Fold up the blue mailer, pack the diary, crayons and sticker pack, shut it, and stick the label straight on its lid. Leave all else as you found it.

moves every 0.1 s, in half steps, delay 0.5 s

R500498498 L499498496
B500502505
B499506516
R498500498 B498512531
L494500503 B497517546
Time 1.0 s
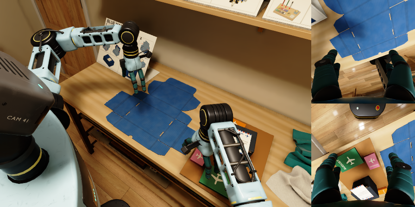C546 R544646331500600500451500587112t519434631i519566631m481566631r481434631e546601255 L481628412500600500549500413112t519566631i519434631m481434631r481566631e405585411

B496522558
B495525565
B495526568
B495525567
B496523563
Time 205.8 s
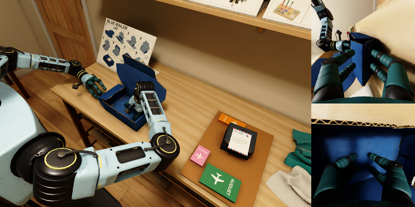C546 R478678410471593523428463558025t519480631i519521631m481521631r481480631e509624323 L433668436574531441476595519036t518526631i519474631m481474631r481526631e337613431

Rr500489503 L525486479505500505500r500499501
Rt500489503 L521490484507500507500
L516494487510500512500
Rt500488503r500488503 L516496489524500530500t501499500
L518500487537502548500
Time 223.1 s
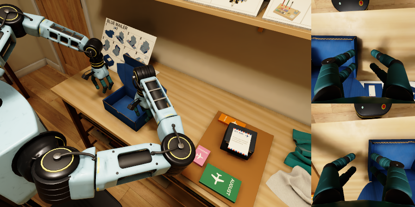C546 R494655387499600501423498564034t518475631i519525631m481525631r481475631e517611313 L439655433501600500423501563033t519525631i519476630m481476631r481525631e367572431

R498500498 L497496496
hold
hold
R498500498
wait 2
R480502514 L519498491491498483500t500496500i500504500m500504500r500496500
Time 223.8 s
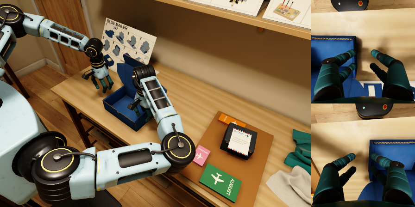C546 R494655386500600500423500563034t518475631i519525631m481525631r481475631e517611314 L439655433500600500423500563033t519525631i519476630m481476631r481525631e367572431

R464508527500502498500 L538496483480494467500
R461522531 L551496477472490456500t500496500m500504500r500496500
R468534524 L554496474469488451500t500496500i500504500m500504500r500496500
R482550511 L556496472468488449500t500496500m500504500r500496500
R492560503 L557494469468488449500t500496500i500503500m500504500r500496500
R498566498 L557494467466488449500t500496500i500503500m500504500r500496500
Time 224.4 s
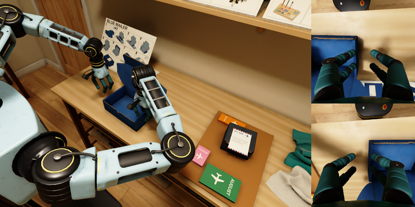C546 R493655388500600500423500563034t518475631i519525631m481525631r481475631e516611315 L440655432504600497422505563029t519523631i519477630m481477631r481523631e366572431

R500566498 L557494469466488449500t500496500i500503500m500504500r500496500
R498560498 L559496469466488449500t500496500i500503500m500504500r500496500
R498550498 L564498470468488449500t500496500i500503500m500504500r500496500
R498536498 L575498468471490454500t500496500i500503500m500504500r500496500
R500522498 L588500468477494462500t500496500i500503500m500504500r500496500
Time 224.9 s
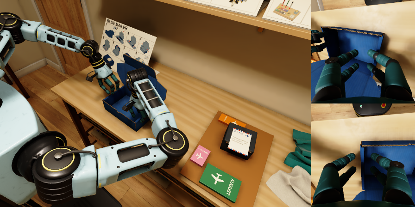C546 R488664392500600499423501564034t518475631i519525631m481525631r481475631e514614320 L453654426538590478426544551018t519517631i519482630m481483631r481517631e359580434

L598502468483502475500t500496500i500498500m500504500r500496500
L604506469491508485500t500496500m500504500r500496500
L606508467497512492500t500496500m500504500r500496500
R500500498 L605512461499512496500t500497500m500499500r500496500
L601518453500510498500t500499500i500501500m500501500r500499500
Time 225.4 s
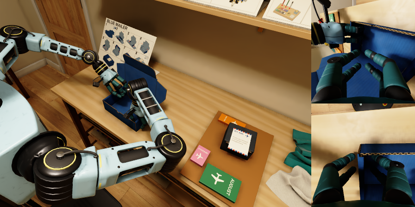C546 R488675392500600500423501564034t518475631i519525631m481525631r481475631e512619320 L465653420564568465441573534009t519511631i519486630m481488631r481512631e357593436

L590522449500508498500t500493497i500512496m500512495r500489495
L565516458500506498500t500485491i500525488m500526486r500477486
L538508473t500478485i500535478m500535474r500466474
L516500485t500480487i500530480m500533475r500467475
L505498493t500487492i500521487m500525483r500475483
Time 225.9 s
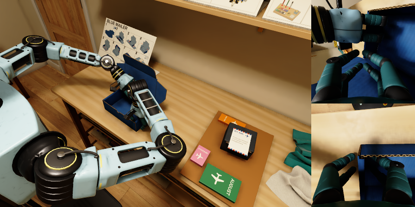C546 R488676392500600500423501564034t518475631i519525631m481525631r481475631e512619319 L489655413568558455451582531005t519505631i519484630m481492631r481507631e375603435

Lt500494496i500512494m500516490r500484490
Lt500500499i500502498m500506496r500494496
Lt500504501i500496501m500500499r500500499
hold
Rt500506500i500495500m500495500r500505500 Lm500501499
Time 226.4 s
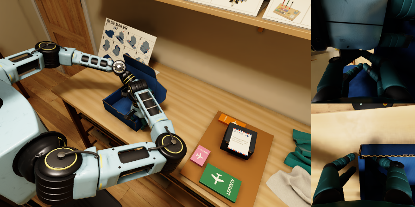C546 R488677392500600500423500564034t518475631i519525631m481525631r481475631e512619319 L500657406567557453453582533000t519500628i519491629m481495630r481505630e388607429

Lt500502502i500498502m500499501r500501501
Rt500506500i500494500m500495500r500505500 Li500499502
Rt500506500i500494500m500495500r500505500 Lt500500501i500500501
Rt500506500i500495500m500495500r500505500 Li500502500m500501500r500499500
Rt500506500i500494500m500495500r500505500 Li500504500m500502500r500498500
Rt500506500i500494500m500495500r500505500 Lt500499500
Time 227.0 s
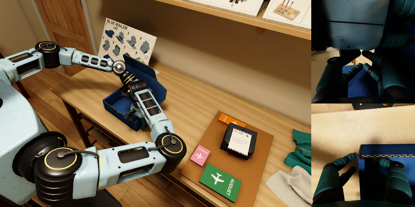C546 R488677392500600500423500564034t518475631i519525631m481525631r481475631e512619319 L500657406567557453453582533001t519505629i519488629m481493630r481507630e389607429

Rt500506500i500494500m500495500r500505500 Li500504500m500498500r500502500
Rt500506500i500494500m500495500r500505500 Li500504500m500498500r500502500
Rt500500499i500500499m500495500r500505500 Li500504500
Ri500500499m500500499r500505500 Li500505500
Rt500502499i500497499m500498499r500501500 Lt500493497i500510496m500509496r500491496
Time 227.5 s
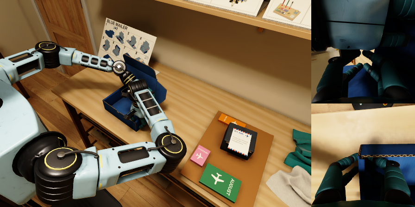C546 R488677392500600500423500564015t518485631i519517631m481517631r481483631e512619319 L500657406567557453453582533002t519506631i519487631m481493631r481508631e389607429

Rt500510497i500487496m500489496r500509496 Lt500489495i500515492m500516493r500484493
Rt500516493i500478490m500479490r500519490 Lt500496498i500504497m500505498r500495498
Rt500519490i500473485m500473485r500525485 Li500503498m500502499r500498499
Rm500474486r500524486
Rt500518491 Lt500498499r500498499
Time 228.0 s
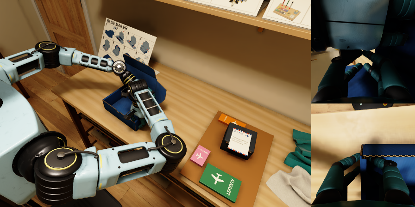C546 R488676392500600500423500564008t518489631i519513631m481512632r481489632e512619319 L500657406567557453453582533000t519505631i519492632m481491631r481509631e389607429

hold
Rr500523487
hold
Li500504498
Lr500497499
Rt500517492i500474486m500476487r500522488 L498500498
Rt500516492i500476487m500477488r500520489 L498512498
R500500498i500477488m500478489r500519490 L496522499
Rt500515493m500479489 L496528499
R500502498i500478489r500518491 L498526498m500503499
R498504498m500480490 L498522498
R498506498 L498520498
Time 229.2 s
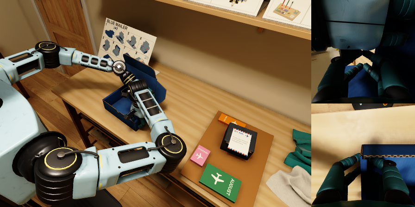C546 R488677392500600500423500564003t518492631i519511631m481511631r481491630e512619319 L500657406567557453453582533000t519504631i519492631m481494630r481507630e389607429

R498508498t500514493 L498518498t500498499
R498510498i500479489r500517491 L500522498t500497498i500507497m500507497r500496499
R498512500 L500524498t500493497i500515493m500515493r500491496
L500528498t500492496i500521490m500520490r500488494
Lm500521489r500489494
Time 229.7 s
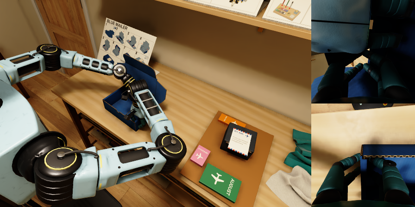C546 R488677392500600500423500564004t518491631i519511631m481511631r481491631e512619319 L500662406567557453453582533000t519504631i519492631m481494630r481507630e389610429

R500512498
Lt500495498i500523489
Rm500481491r500516493 Lr500492496
hold
hold
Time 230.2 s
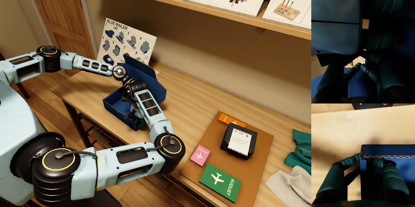C546 R488677392501600500423500564004t518491631i519511631m481510631r481491630e512620320 L499664406568557453454582533000t519499628i519489631m481491631r481500627e389612428

R500506498t500507497i500489496m500490496r500508497 L503498495t500499499i500521490m500519490r500495498
R500502498t500501500i500501500m500501500r500500499 L503480495t500511502i500508495m500506495r500508502
R500500498t500498500i500502500m500502500r500498500 L501462496t500520504i500493499m500491499r500521505
R498498498t500496500i500504500m500504500r500496500 L490452502t500522503i500486500m500485500r500524504
R498496498t500489500i500509500m500510500r500489501 L463450519502496500500t500521502
R496494499t500485500i500514499m500514499r500487500 L435458534502494500500t500511500
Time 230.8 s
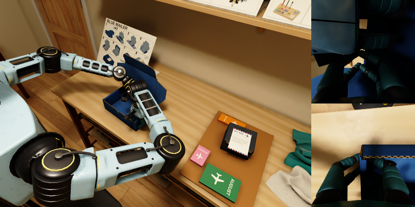C546 R488677392501600500423500564004t518491631i519511631m481510631r481491630e512620319 L499665407567557453453582532000t519496627i519487632m481490632r481498626e389612428

R496494499t500489500i500510500m500510500 L412468540500492500500
Ri500505500m500505500r500494500 L402476540500490500500m500498500
R500496498 L395484535500488500500
R500496498 L392488530500488502500
R500494498 L391492528506492511500
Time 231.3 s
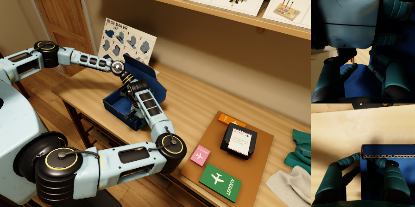C546 R488677392500600500423500564019t518483631i519518631m481518631r481483631e512620319 L497657408568558454452582532030t519523631i519477631m481478631r481522631e386607430

R498492498 L395494527514496520500
R500482498 L408496529520502533500
R500468498 L422500528526508542500
R500452498 L432502529531512549500
R500442498 L438502530534512551500
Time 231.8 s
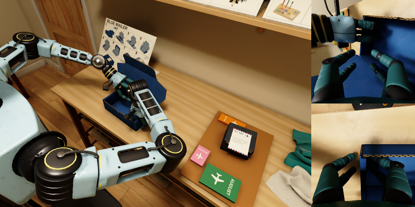C546 R488676392500600500423500564034t518475631i519525631m481525631r481475631e512619319 L476653417571558461450581529034t519525631i519475631m481475631r481525631e366600436

R500436498 L440502529534512551500
R500436498 L440502529534512551500
R507438493 L440500529534512553500
R516446485 L441502531534514553500
R530458474 L441502531534512553500e551452481
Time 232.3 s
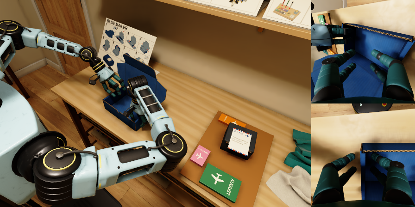C546 R488670392500600500423500564035t518475631i519525631m481525631r481475631e513618319 L458653423553579470433561543034t519525631i519475631m481475631r481525631e355588436

R539472467 L446502528531512549500
R531484472 L461500519523508536500
hold
hold
hold
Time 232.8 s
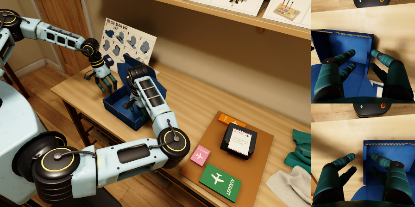C546 R489658390500600500423500564035t518475631i519525631m481525631r481475631e514613319 L445654430520597488423523559034t519525631i519475631m481475631r481525631e361577433

hold
hold
R519500482500474500500t500488500i500512500m500512500r500487500 L467494498502496500500
R538498463500448500500t500476500i500524500m500524500r500475500 L437488501502492500500e434510508
R552498430500428500500t500467500i500534500m500534500r500466500 L413482504500490500500e410514508
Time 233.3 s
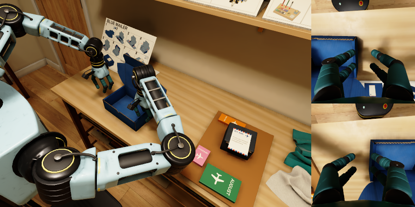C546 R494655386500600500423500564035t518475631i519525631m481525631r481475631e516611314 L439655433500600499423501564034t519525631i519475631m481475631r481525631e367572431

R555496401500420500500t500467497i500535497m500535497r500465497 L407480503500488500500e401524506
R557498376500418500500t500478497 L405480503500488502500e400530500
R556500362498418500500 L407482503500488502500e400542496
R555500356498420500500 L405482505500488502500e400544488
R555500354498420500500r500498500 L405482505500488502500e403544481
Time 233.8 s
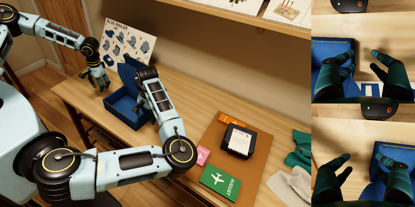C546 R498655383500600500413500550066t518458632i519540632m481540632r481460632e517611311 L433654434501600500421500562034t519525631i519475631m481475631r481525631e363571431

R555500354498420500500m500501500 L403482505500488502500
R555498354498420498500 L403482505500486502500
R555498354498420498500 L403482505500486502500
R555498356498420498500 L405482505498486502500
R553500356498420500500 L405482505500488502500
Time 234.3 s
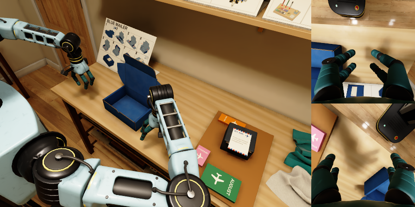C546 R510655357500600501400500493112t518430629i519569629m481569629r481431629e519607284 L414650435501600500416501555034t519525631i519475631m481475631r481525631e340578431

R550498363498424500500e417458411 L409484504499488504500
R535498402498446498500e441476444 L435488502
R519498446 L464494501
L486498501500498502500
hold
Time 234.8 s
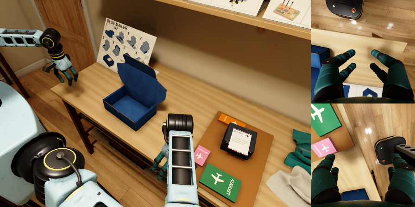C546 R522655327500600501421500439112t518430629i519570629m481570629r481430629e508597254 L394646436501600501412501547034t519525631i519475631m481475631r481525631e320588423

hold
hold
B503497500
B510490501
B521480503
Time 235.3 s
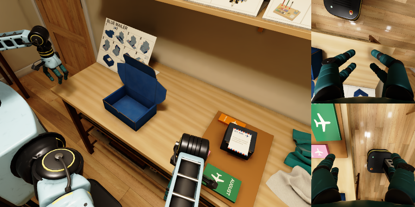C546 R527655312500600500442500419112t518430629i519570629m481570629r481430629e496591242 L384644437500600501410500543034t519525631i519475631m481475631r481525631e311597416

B531471504
B538465505
B541462505
B540462505
B537465505
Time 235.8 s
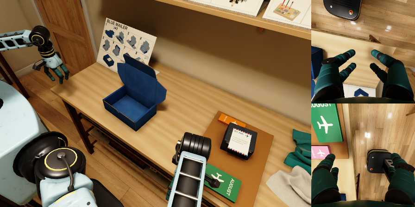C546 R530654312501600500442500419112t518430629i519570629m481570629r481430629e499591243 L386644437501600501409500542034t519525631i519475631m481475631r481525631e313597416

B530472504
B520481502
B509491501
hold
hold
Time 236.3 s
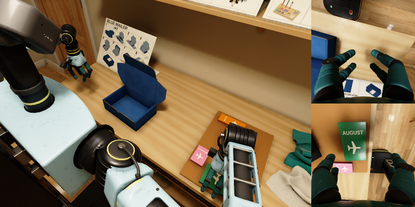C546 R558655319500600500443500418112t518430629i519570629m481570629r481430629e527591249 L412644441500600501409499541034t519525631i519475631m481475631r481525631e338597419

hold
hold
hold
hold
hold
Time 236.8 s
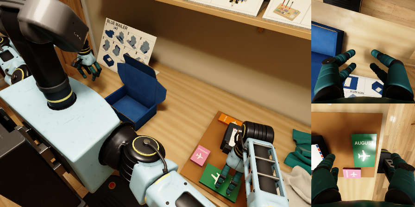C546 R570654322500600500444500417112t518430629i519570629m481570629r481430629e540591251 L423644443500600501408500540034t519525631i519475631m481475631r481525631e350597420

R489532496
R485570495500498500500
R485598495
R491604496
R493588497
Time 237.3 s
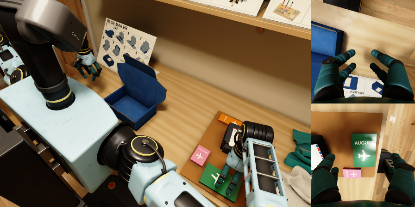C546 R570655322500600500444500417112t518430629i519570629m481570629r481430629e541591252 L423644443500600501408499540034t519525631i519475631m481475631r481525631e350597420

R496566499
R498538498
R498518498
hold
hold
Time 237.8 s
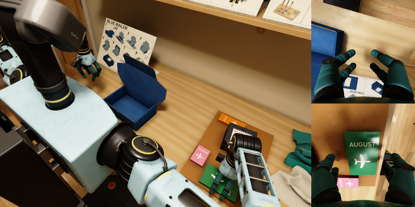C546 R568668321500600499445499417112t518430629i519570629m481570629r481430629e542591253 L423644443500600501408500540034t519525631i519475631m481475631r481525631e350597420

hold
R500498498t500505502i500495502m500495502r500507502
Rt500511502i500489502m500488502r500513502
Rt500510502
Rt500514501i500486501m500487501r500513501
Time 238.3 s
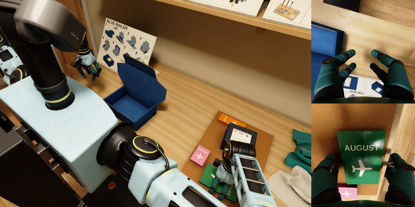C546 R568677321500600500445500417112t518430629i519570629m481570629r481430629e544593255 L423644443500600501408500540034t519525631i519475631m481475631r481525631e350597420

Rt500513500i500487500m500487500r500512500
Rt500504500i500498500m500498500r500501500
Rt500504501i500492501m500491501r500508501
Rt500509501i500484501m500484501r500516501
Rt500515500i500476500m500476500r500524499
Rt500514500r500523500
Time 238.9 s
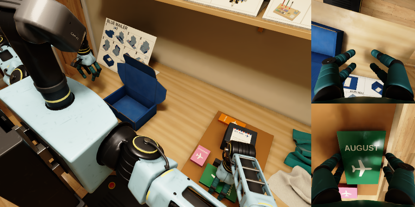C546 R568677321500600500445500417095t518445631i519556631m481556631r481445631e544592255 L423644443500600501408500540034t519525631i519475631m481475631r481525631e350597420

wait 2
R498488498
R498468498
R500422500
R494382503e475492476
R475370521
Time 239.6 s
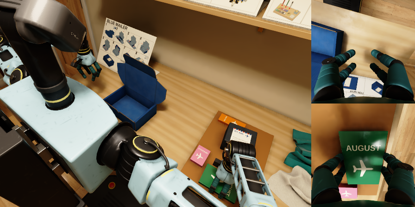C546 R568677321500600500445500417085t518450631i519551631m481551631r481450632e544592255 L423644443500600501408500540034t519525631i519475631m481475631r481525631e350597420

R449384542500502500500
R417426570
R395466592500504502500
R381492605500504502500
R374502610500506502500
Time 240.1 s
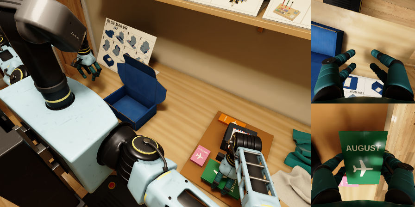C546 R568664322501600500445500417085t518450631i519551631m481550631r481450632e541591253 L423644443500600501408500540034t519525631i519475631m481475631r481525631e350597420

R370502613500506502500
R370504613500506502500e571560666
R370504613
R370504611502504502500
R370504611502506500500
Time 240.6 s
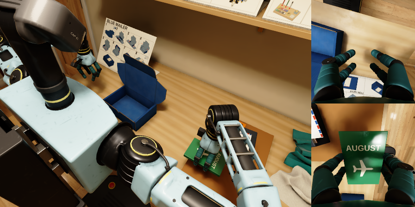C546 R549652338501600500443500418085t518450631i519551631m481550631r481450632e548595260 L423644443500600501408500540034t519525631i519475631m481475631r481525631e350597420

R370504611
R370504613502506502500
R372504613e441516677
R377506616502504502500
R382508621
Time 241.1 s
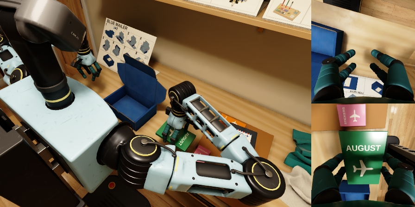C546 R526653360500600499440500420085t518450631i519551631m481550631r481450632e562607294 L423644443500600501408499540034t519525631i519475631m481475631r481525631e350597420

R384510625
R387512626504502501500
R389512626504502501500
R397512618
R426508583504502501500
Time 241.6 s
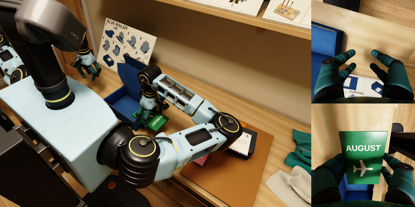C546 R497655387500600499437499423084t518450631i519551631m481550631r481450632e554613334 L423644443500600501408499540034t519525631i519475631m481475631r481525631e350597420

R461504544
hold
R500498502
hold
hold
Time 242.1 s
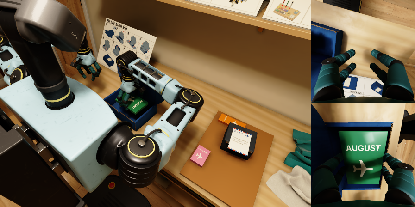C546 R474658413500600498436499424085t518450631i519551631m481550631r481450632e531612359 L422644443500600501408500540034t519525631i519475631m481475631r481525631e350597420

hold
hold
R502498498
hold
R502498498
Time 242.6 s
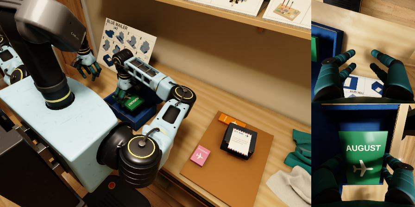C546 R472658417500600500435500424084t518450631i519551631m481550631r481450632e525611363 L423644443500600501408500540034t519525631i519475631m481475631r481525631e350597420

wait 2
R501534496
R501570496500498498500
R502598498
R502602498
R501584496
R501556496
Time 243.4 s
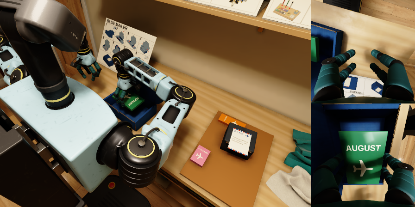C546 R472658417500600500435500424084t518450631i519551631m481550631r481450632e525611363 L422644443500600501408500540034t519525631i519475631m481475631r481525631e350597420

R501530496
R499514496
R500506498
hold
hold
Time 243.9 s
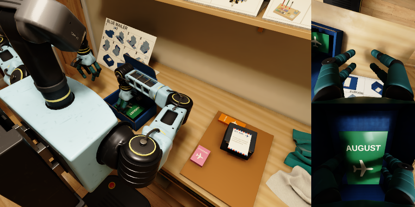C546 R472677417501600499436500423084t518450631i519551631m481550631r481450632e524618362 L423644443500600501408500540034t519525631i519475631m481475631r481525631e350597420

hold
Rt500507501i500489501m500489501r500511501
Rt500499500i500499500m500499500r500499500
Rt500498500i500502500m500502500r500498500
Rt500496500i500504500m500504500r500496500
Rt500493500i500506500m500506500r500494500
Ri500506500m500506500
Ri500503500m500503500
Rt500499500
